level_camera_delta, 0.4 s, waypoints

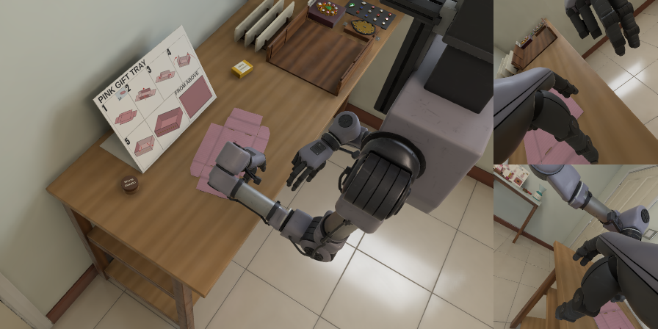R 257 1189 753, -36 88 -31, -67 -47 -57, 81, tips 15 -1 124, 25 95 125, 5 95 125, -11 40 66, -27 38 59. L 104 1198 769, -3 100 -4, -58 -5 -81, 96, tips 15 10 123, 25 -100 126, 5 -104 125, -11 -40 66, -27 -37 60. Base. Camera 1292, 6 82 56, 100 -7 0

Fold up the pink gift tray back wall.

R500500500500500500499t500500500i500500500m500500500r500500500l500500500 L500500500t500500501i500497498m500501500r500501501l500500500 B542469523
